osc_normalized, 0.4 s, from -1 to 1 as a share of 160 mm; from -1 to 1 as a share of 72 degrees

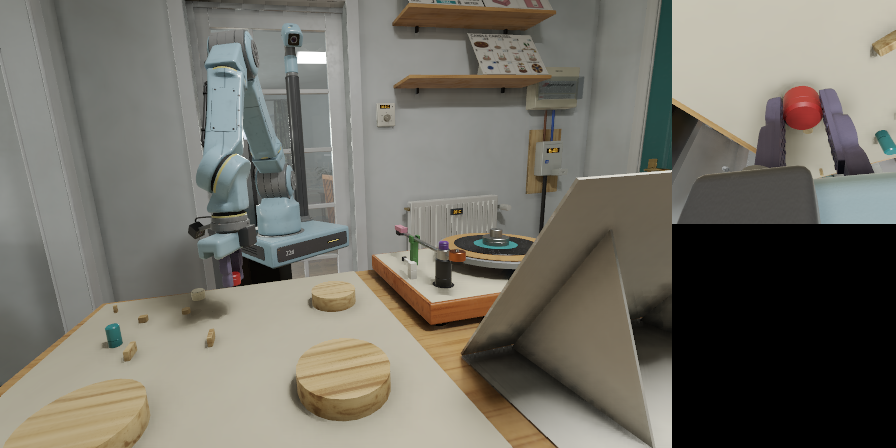R 409 -317 89, 0 0 -100, 59 -81 0, 26. Base. Camera 968 -548 287, -73 65 -19, 67 74 -5

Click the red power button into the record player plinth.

[0.196, 0.563, 0.098, -0.005, -0.002, 0.046, 1.00, 0.000, 0.000, 0.000]
